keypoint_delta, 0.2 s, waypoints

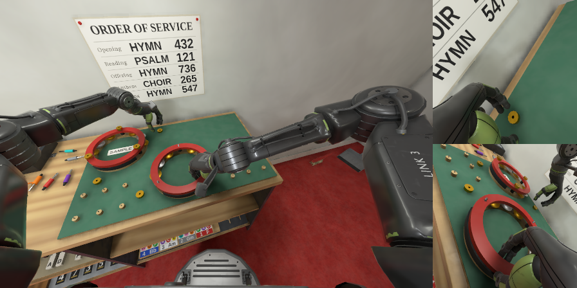R -51 459 272, 0 100 4, -81 -2 59, 21, tips 15 29 124, 23 65 125, 6 65 125, -10 43 56, -22 42 51. L -296 446 556, 0 100 -2, -20 -2 -98, 44, tips 15 -18 124, 24 -76 125, 7 -76 125, -9 -40 66, -21 -39 60. Base. Head 0 46. Camera 516, 0 72 70, 100 0 0

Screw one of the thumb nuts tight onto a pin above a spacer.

R500500500488500509512501491t500517495i499492498m499491496r500500500l501500500 L497511516502500496494499506t500500500m500500500l500500500 B500500500
